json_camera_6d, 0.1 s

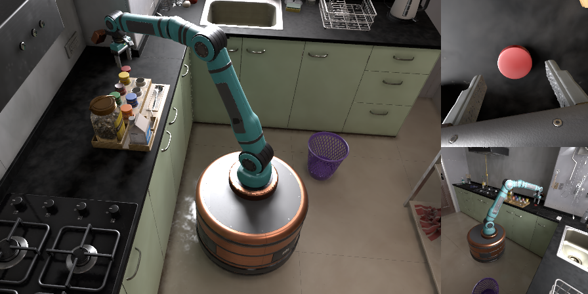R -507 -452 1881, -2 68 73, -46 64 -61, 75. Base. Camera 1953, 2 -68 -73
{"arm": {"position": [-0.507, -0.452, 1.881], "rotation": [0.889, 0.343, -0.304, -0.458, 0.643, -0.614], "gripper": 0.075}, "base": [0.000, 0.000, 0.000]}

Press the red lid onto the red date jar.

{"arm": {"position": [-0.508, -0.431, 1.904], "rotation": [0.889, 0.343, -0.304, -0.458, 0.642, -0.614], "gripper": 0.075}, "base": [0.000, 0.000, 0.000]}
